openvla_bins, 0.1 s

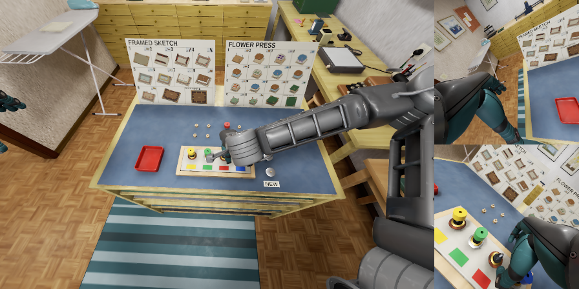R 32 25 559, 0 53 85, -15 -83 53, 36, tips 16 11 115, 15 81 115, 6 43 75, -10 41 66. L -412 -41 284, 0 53 85, 41 77 -49, 96, tips 15 12 123, 21 -106 124, 4 -106 125, -13 -107 122. Base. Head -24 58. Camera 1431, 0 -53 -85

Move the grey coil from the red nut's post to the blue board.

128 130 132 128 128 128 60 129 132 128 128 124 128 128 128 128 128 128 128 128 128 128 128 128 128 255 128 128 128 128 128 128 128 128 128 128 128 128 128 128 128 128 128
